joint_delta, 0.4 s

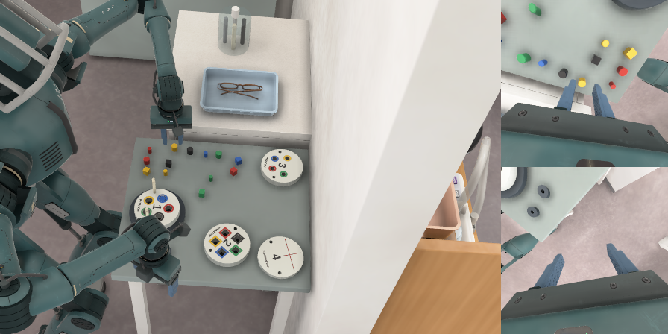R joints 124 58 -126 114 -76 78 -16, 412 -270 969, 0 1 -100, 91 -43 0, 80. L joints 98 57 -110 127 -95 77 -9, 355 210 883, 1 0 -100, -98 -18 -1, 32. Torso joints 367. Base. Camera 616 -941 2347, -2 60 -80, 99 12 7

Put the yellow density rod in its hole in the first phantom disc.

R498500499501498497501500 L470516482489461478466500 T502 B500500500
